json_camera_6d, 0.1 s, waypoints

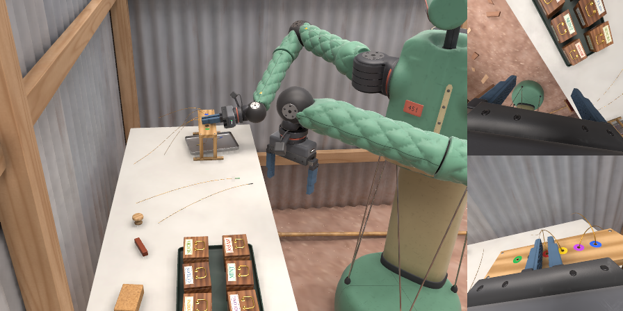R -117 -142 1926, -99 16 0, -8 -48 87, 12. L 144 64 1218, 0 87 49, -76 -32 56, 110. Camera 1740, 0 -87 -49
{"right": {"position": [-0.117, -0.142, 1.926], "rotation": [-0.135, -0.862, -0.488, -0.079, -0.481, 0.873], "gripper": 0.012}, "left": {"position": [0.144, 0.064, 1.218], "rotation": [-0.647, 0.370, -0.667, -0.763, -0.315, 0.565], "gripper": 0.110}}

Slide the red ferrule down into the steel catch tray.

{"right": {"position": [-0.076, -0.145, 1.930], "rotation": [-0.144, -0.860, -0.490, -0.077, -0.484, 0.872], "gripper": 0.016}, "left": {"position": [0.143, 0.064, 1.217], "rotation": [-0.647, 0.370, -0.667, -0.763, -0.316, 0.564], "gripper": 0.110}}
